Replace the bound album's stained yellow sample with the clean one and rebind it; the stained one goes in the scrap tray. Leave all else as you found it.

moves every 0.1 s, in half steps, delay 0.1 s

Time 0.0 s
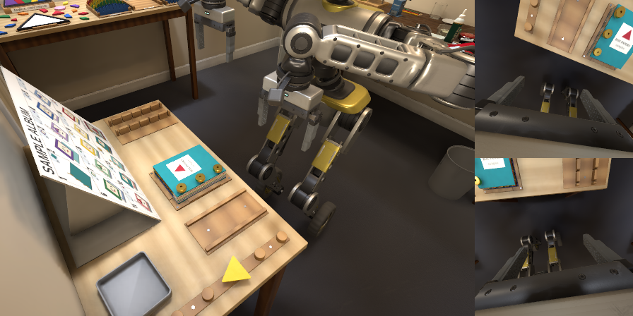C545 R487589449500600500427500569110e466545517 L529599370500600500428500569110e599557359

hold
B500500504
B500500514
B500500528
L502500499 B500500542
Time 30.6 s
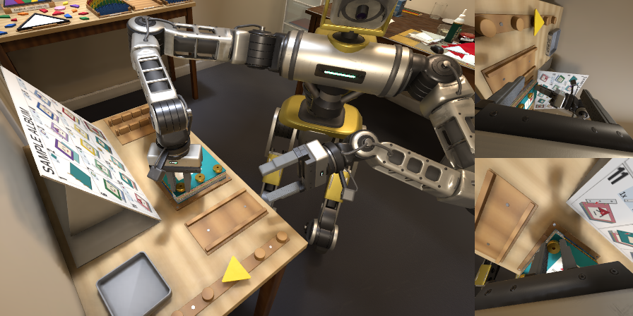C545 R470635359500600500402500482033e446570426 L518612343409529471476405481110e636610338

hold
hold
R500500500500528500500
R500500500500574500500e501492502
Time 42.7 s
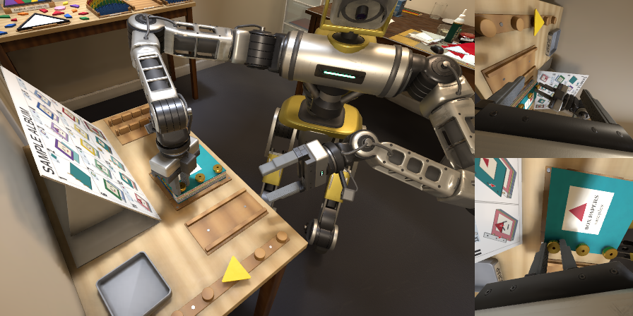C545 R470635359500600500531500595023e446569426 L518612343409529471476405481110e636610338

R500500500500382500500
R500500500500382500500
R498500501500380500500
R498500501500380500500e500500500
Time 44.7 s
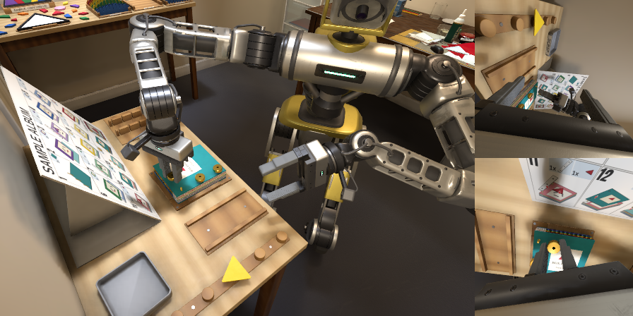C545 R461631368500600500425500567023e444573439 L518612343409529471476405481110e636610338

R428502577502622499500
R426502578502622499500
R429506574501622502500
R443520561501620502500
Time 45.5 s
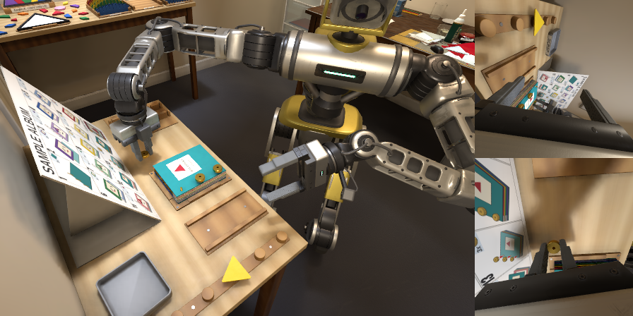C545 R440641391500600501580500560023e447582462 L518612343409529471476405481110e636610338

R502528499498526501517
hold
R500504500500500500500
hold
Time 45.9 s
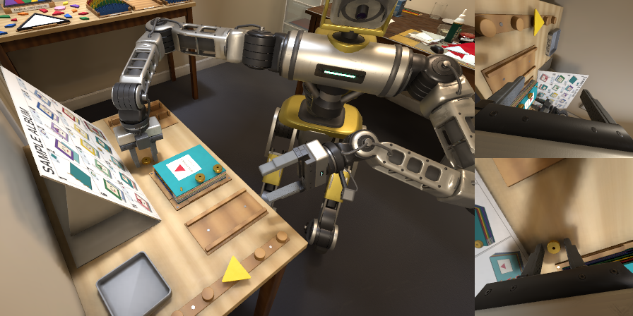C545 R440645391500600500587500550040e447582462 L518612343409529471476405481110e636610338

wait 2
R500484500500538500500
R500464500500578500500
R504438499500596500500
R513424493500596500500
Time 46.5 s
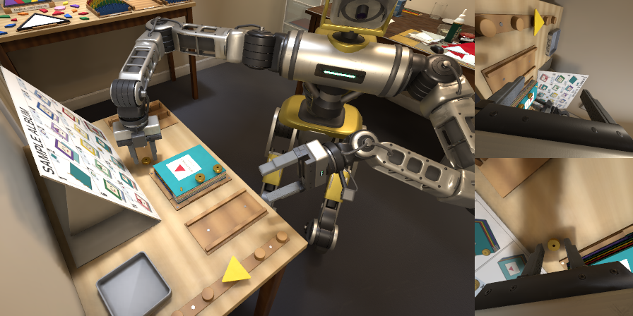C545 R440640391500600500599500516040e447582463 L518612343409529471476405481110e636610338

R539438478500596500500
R567464461502596499500
R582486451502596499500
R588498449500596500500
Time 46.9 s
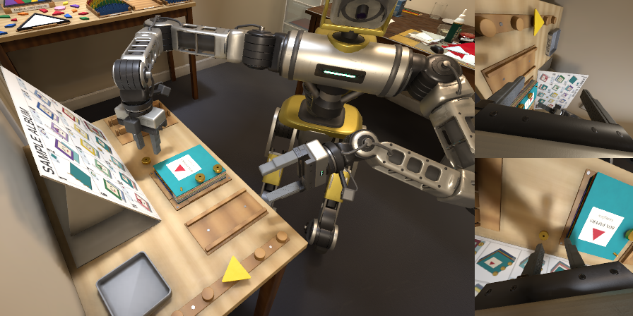C545 R450628385500600500585500448040e445579455 L518612343409529471476405481110e636610338

R590502449500596500500e491478433
R590502449500598500500e493474428
R586502450500598500500e499474420
R580504456500596500500e503480425
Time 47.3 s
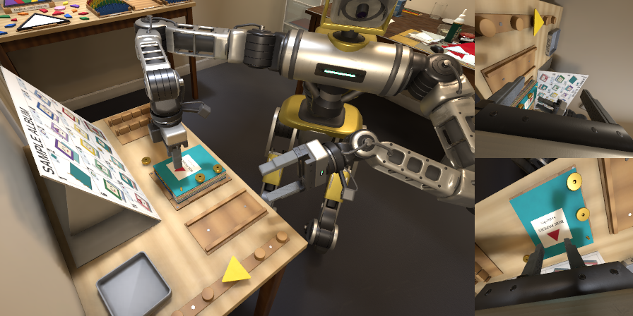C545 R469629374499600500531500405040e444574440 L518612343409529471476405481110e636610338

R562512465499596498500e504486441
R541522477499598498500
R519530489499598498500
R508532497500590500500
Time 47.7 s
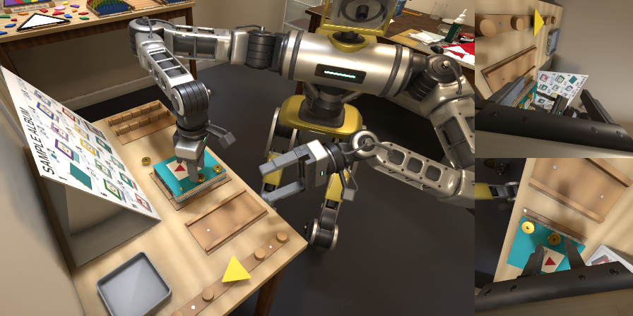C545 R481633368500600500454500411040e445573430 L518612343409529471476405481110e636610338

R500520500500558500500
hold
hold
hold
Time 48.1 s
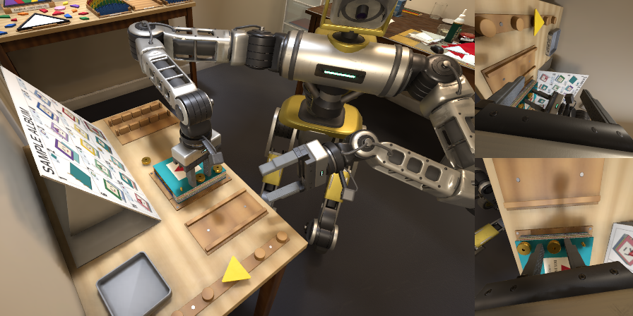C545 R481635368500600500433500426040e445574430 L518612343409529471476405481110e636610338

R500500500500500500460
hold
hold
R500500500
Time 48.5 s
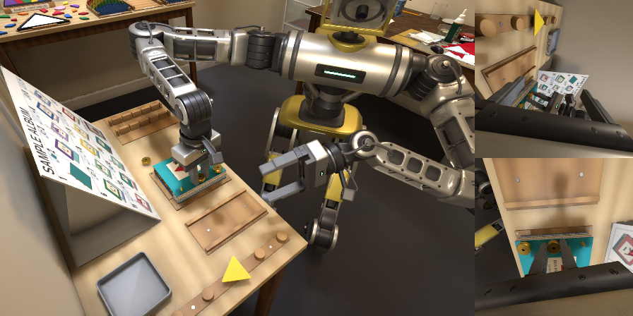C545 R481635368500600500433500426023e445574430 L518612343409529471476405481110e636610338

R500500500500472500500
R500500500500426500500
R500500500500392500500e500496500
R500500500500380500500
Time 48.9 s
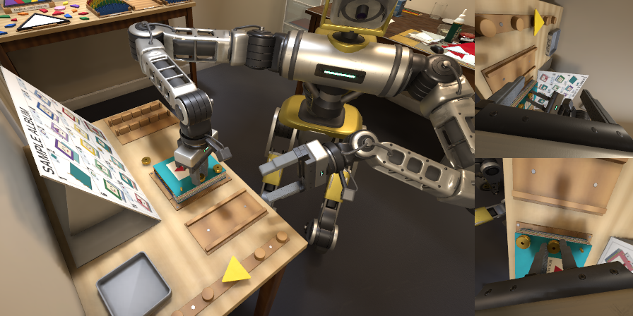C545 R481635368500600500472500404023e445574430 L518612343409529471476405481110e636610338

R500500500500376500500
R500500500500376500500
R500500500500378500500e499500503
R500500500500378500500
